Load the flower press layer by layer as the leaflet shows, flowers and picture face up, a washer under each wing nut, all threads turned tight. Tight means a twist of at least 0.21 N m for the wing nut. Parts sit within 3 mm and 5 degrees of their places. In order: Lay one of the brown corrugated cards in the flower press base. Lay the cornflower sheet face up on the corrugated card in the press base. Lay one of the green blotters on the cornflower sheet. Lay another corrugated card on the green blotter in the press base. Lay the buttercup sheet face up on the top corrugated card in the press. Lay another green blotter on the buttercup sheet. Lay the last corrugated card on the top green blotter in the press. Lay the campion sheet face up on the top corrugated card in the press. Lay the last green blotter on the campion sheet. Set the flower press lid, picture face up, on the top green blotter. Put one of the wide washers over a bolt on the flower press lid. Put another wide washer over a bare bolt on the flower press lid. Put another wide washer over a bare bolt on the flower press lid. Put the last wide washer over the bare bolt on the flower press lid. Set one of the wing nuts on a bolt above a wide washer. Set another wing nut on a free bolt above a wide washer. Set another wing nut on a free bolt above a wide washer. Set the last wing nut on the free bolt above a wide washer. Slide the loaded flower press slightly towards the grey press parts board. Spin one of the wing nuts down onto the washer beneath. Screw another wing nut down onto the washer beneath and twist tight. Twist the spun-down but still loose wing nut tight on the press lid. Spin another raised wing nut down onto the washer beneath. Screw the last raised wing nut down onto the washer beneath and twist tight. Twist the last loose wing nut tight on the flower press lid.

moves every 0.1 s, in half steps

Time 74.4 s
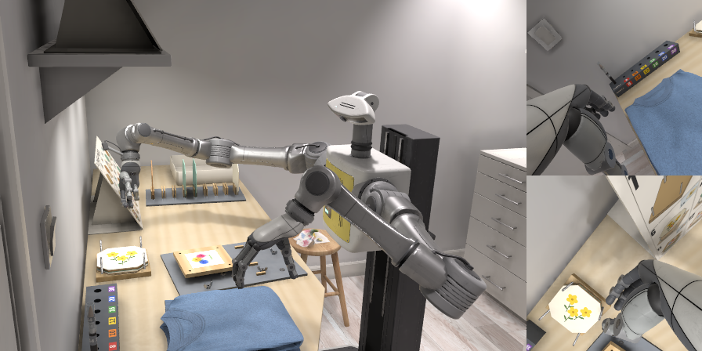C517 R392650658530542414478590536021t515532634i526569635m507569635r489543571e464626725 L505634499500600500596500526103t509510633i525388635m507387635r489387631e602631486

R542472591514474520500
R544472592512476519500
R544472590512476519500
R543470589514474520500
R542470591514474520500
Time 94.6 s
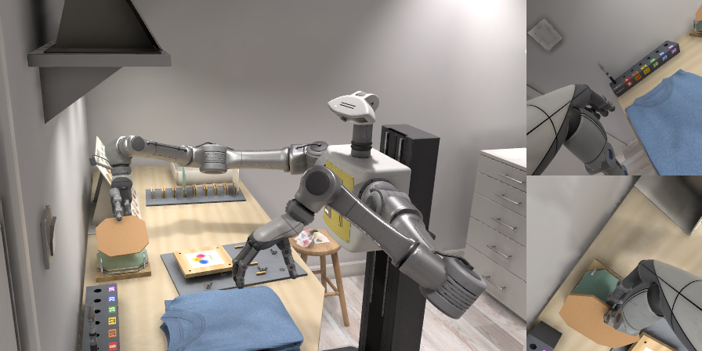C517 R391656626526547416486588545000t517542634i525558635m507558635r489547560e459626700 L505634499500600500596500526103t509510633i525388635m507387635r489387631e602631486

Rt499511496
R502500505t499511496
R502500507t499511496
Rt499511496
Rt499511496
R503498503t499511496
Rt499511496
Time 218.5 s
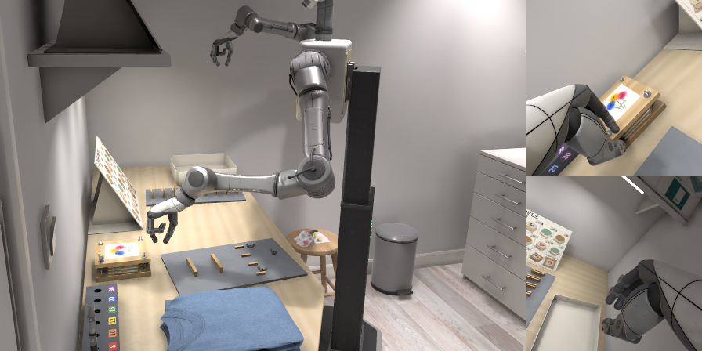C517 R455554848500600501400500506022t515532634i526570636m507570635r489543571e559523885 L426666612491600497599509507005t516465634i517434636m507453580r489456572e545610604

L595506549502550494500
L595508549502550494500e540414440
L593506550501550496500e529410442
L593506550501548496500
L593506548501548496500
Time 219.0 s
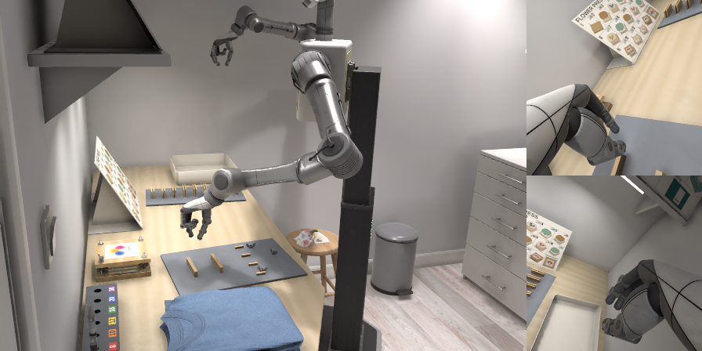C517 R456554848500600501400500506022t515532634i526570636m507570635r489543571e559523885 L453668627494600499590505458005t516465634i517434636m507453580r489456572e557589590

L593506548499550496500
L595506551499550496500
L595506551502550494500
L593506548502550494500
L593506548499550496500
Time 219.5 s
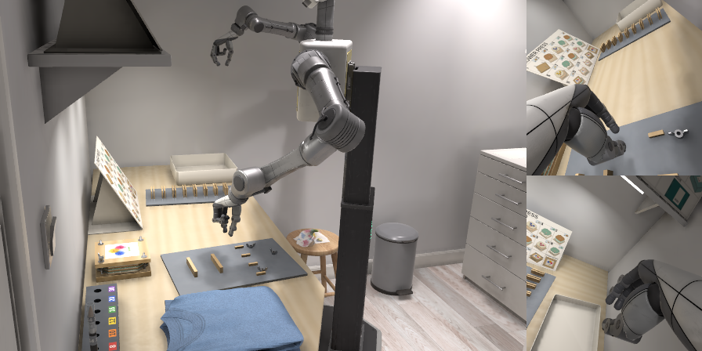C517 R456554848500600501400500506022t515532634i526570636m507570635r489543571e559523885 L478670641497600500562502422005t516465634i517434636m507453580r489456572e552568581

L584520545499548496500
L563540533502548494500
L538538518501538496500
L514520503499518497500
L506506500501506498500
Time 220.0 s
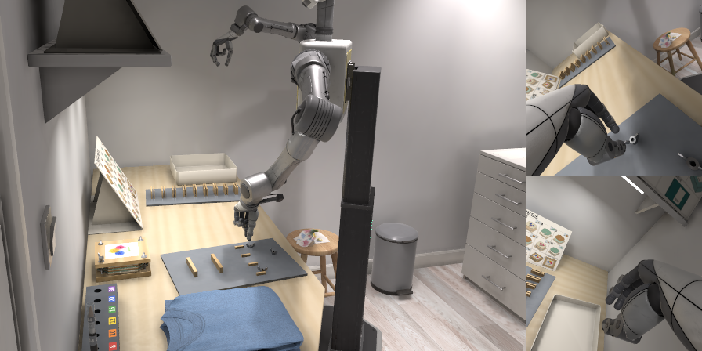C517 R455554848500600501400500506022t515532634i526570636m507570635r489543571e559523885 L492677648499600500531500405005t516465634i517434636m507453580r489456572e537563579

hold
hold
hold
L500498500
hold
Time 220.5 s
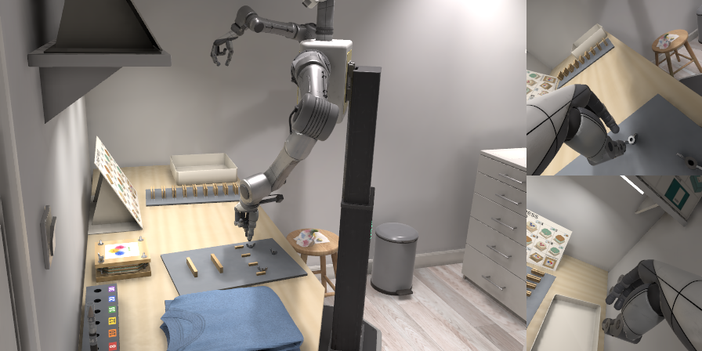C517 R456554848500600501400500506022t515532634i526570636m507570635r489543571e559523885 L492677648500600500530500405005t516465634i517434636m507453580r489456572e536562579

hold
L500500500
hold
hold
hold
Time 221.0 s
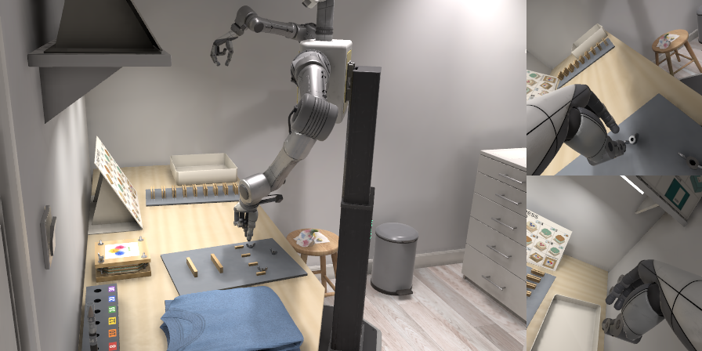C517 R456554848500600501400500506022t515532634i526570636m507570635r489543571e559523885 L492677648500600500530500405005t516465634i517434636m507453580r489456572e536563579

L500512500
L500524500500502500500
L500526500
L500520500500502500500
L500516500
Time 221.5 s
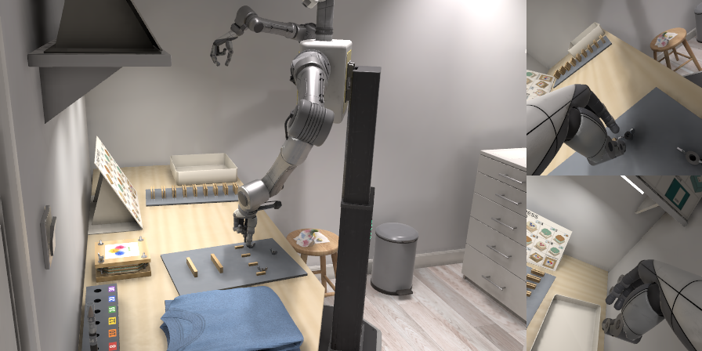C517 R456554848500600501400500506022t515532634i526570636m507570635r489543571e559523885 L491683648500600500529500404005t516465634i517434636m507453580r489456572e533566580

L502514501
L502508501
hold
hold
L503500499t500499500i500502500
L503502499t501496500i501505500
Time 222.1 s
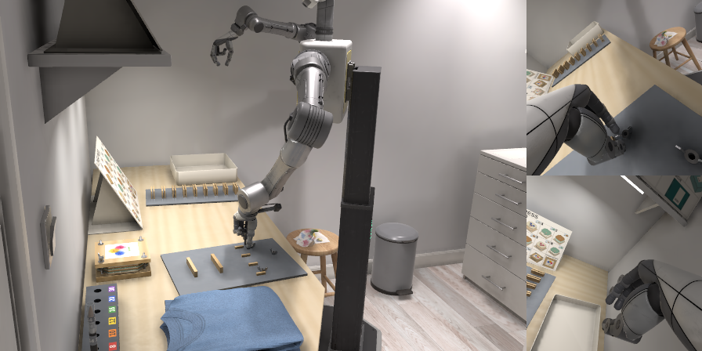C517 R456554848500600501400500506022t515532634i526570636m507570635r489543571e559523885 L491685648500600500529500404004t516464634i517435636m507453580r489456572e533568581

hold
Lt500496500i500505500
Lt501496500i500505500
Li500505500
Lt501496500i501505499
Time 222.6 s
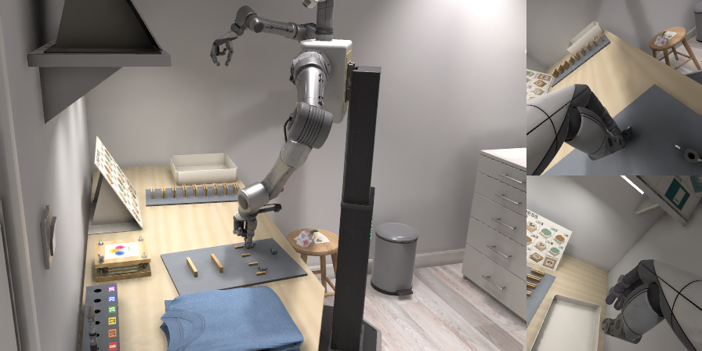C517 R456554848500600501400500506022t515532634i526570636m507570635r489543571e559523885 L491685648500600500529500404000t517459634i518442636m507453580r489456572e533568581

Lt500499500i501503499
Lt500493497i501508497m500500498r500500498
L502498501t501488495i502512495m500500496r500500497
L502492501t501486495i502514495r500500497
L502484501t501487495m500500497r500500497
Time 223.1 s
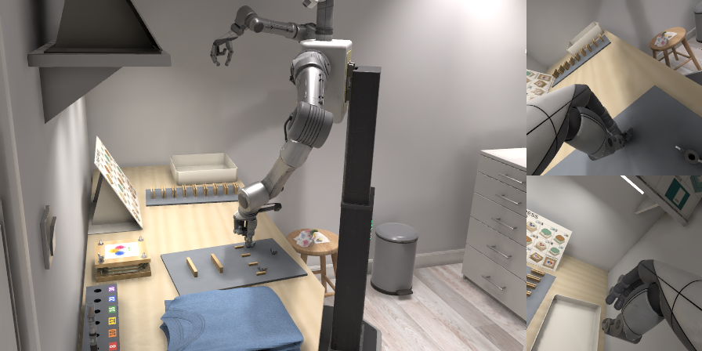C517 R456554848500600501400500506022t515532634i526570636m507570635r489543571e559523885 L492684649500600500529500404000t517457634i518444635m507453577r489456568e533568581

L500478500t501487496m500500497r500500497
L498472499t501487495m500500497r500500497
L492454497500494500500t501487495m500500497r500499497
L477438494499486502500t501487495m500500497r500499497
L452450487499474502500t501487495m500500497r500499497
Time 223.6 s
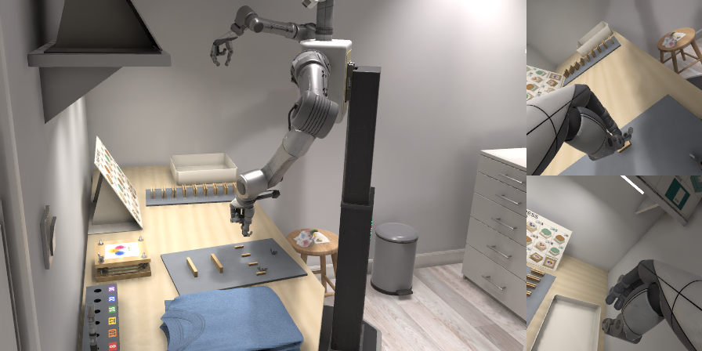C517 R456554848500600501400500506022t515532634i526570636m507570635r489543571e559523885 L487672648500600500536500407000t517457634i518444636m507453572r489455563e536561579

L426472480501462503500t501487495m500500497r500499497
L411486477501454504500t501487495m500499497
L406490477501450504500t501487496r500499498
L407490475501450504500t501487496r500499499e551592531
L409488476500452506500t501487495
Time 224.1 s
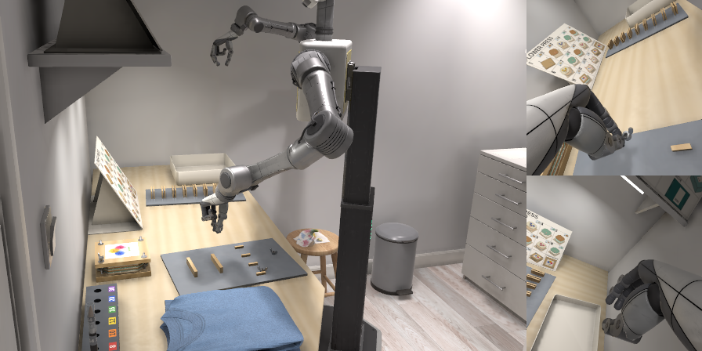C517 R456554848500600501400500506022t515532634i526570636m507570635r489543571e559523885 L465669642498600501569502427000t517457634i518444636m507452568r489454560e546575583

L409488476500452506500t501487495
L408488478501450504500t501487495
L406490477499450504500t501487495
L406490477498450506500t501487495
L406490479500450506500t501487495
